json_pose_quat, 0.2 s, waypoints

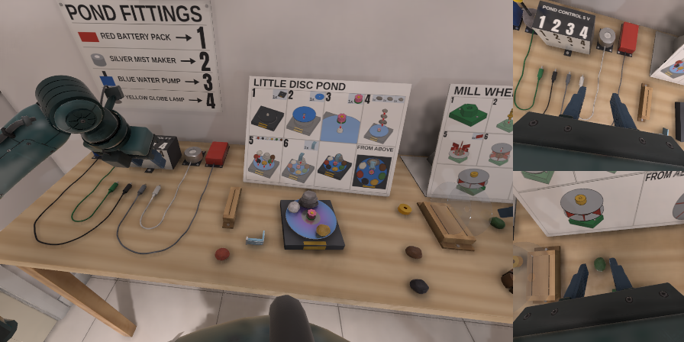R 502 -550 60, 49 7 -87, 15 -99 1, 40. L 475 300 153, 50 0 -87, -1 -100 0, 45. Base. Camera 113 10 467, 75 9 -66, 12 -99 0
{"right": {"position": [0.502, -0.550, 0.060], "rotation": [0.017, -0.964, -0.076, -0.253], "gripper": 0.040}, "left": {"position": [0.475, 0.300, 0.153], "rotation": [0.001, 0.967, -0.003, 0.256], "gripper": 0.045}, "base": [0.000, 0.000, 0.000]}

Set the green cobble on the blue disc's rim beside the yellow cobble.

{"right": {"position": [0.504, -0.549, 0.055], "rotation": [0.013, -0.965, -0.059, -0.253]}, "left": {"position": [0.474, 0.300, 0.153]}}
